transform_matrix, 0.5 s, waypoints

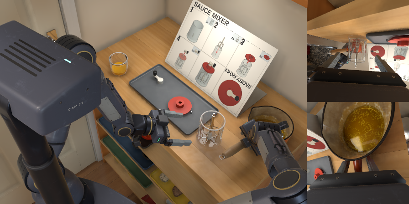R 589 -248 36, 43 23 -87, -40 -82 -41, 50. L 472 -41 87, 63 -68 -37, 73 68 0, 110. Base. Camera -186 -328 1065, 55 34 -76, 53 -85 0
right matrix: 0.807 -0.400 0.435 0.589 -0.528 -0.818 0.228 -0.248 0.264 -0.414 -0.871 0.036; gripper: 0.050
left matrix: -0.254 0.731 0.633 0.472 0.272 0.682 -0.679 -0.041 -0.928 0.000 -0.372 0.087; gripper: 0.110
base: 0.000 0.000 0.000

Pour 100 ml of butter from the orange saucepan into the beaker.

right matrix: 0.808 -0.402 0.431 0.589 -0.530 -0.816 0.233 -0.248 0.258 -0.416 -0.872 0.036; gripper: 0.000
left matrix: -0.254 0.731 0.633 0.472 0.272 0.682 -0.679 -0.041 -0.928 -0.001 -0.372 0.087
base: 0.000 0.000 -0.001
